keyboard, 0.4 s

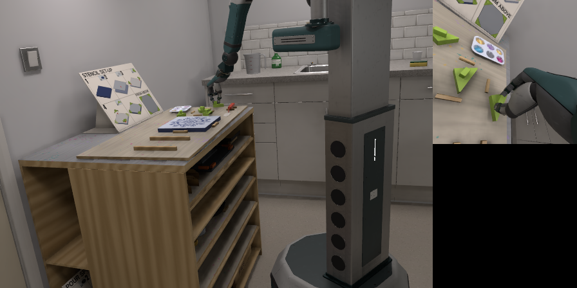R -32 327 1893, 4 100 1, -73 2 68, 8, tips 15 30 124, 16 63 125, 6 44 67. Base. Camera 1227, -3 28 96, 100 9 0

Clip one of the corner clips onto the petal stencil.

> d20 f2 s11 e1 x8 middle 0 0 -1
